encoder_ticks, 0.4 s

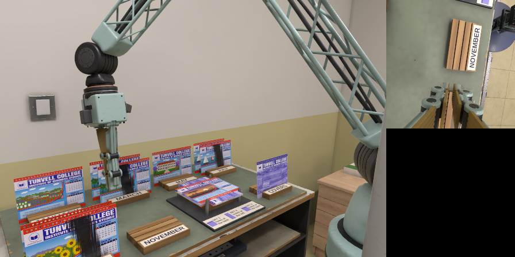R joints -36 32 103 7 54 122, 566 437 194, -19 -2 -98, -98 0 19, 8. Torso joints 157. Camera -147 731 498, 76 -62 -20, -63 -78 2
1633,2414,3224,2127,2664,3434,8,157

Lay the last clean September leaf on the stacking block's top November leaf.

1543,2426,3180,2110,2644,3534,9,157
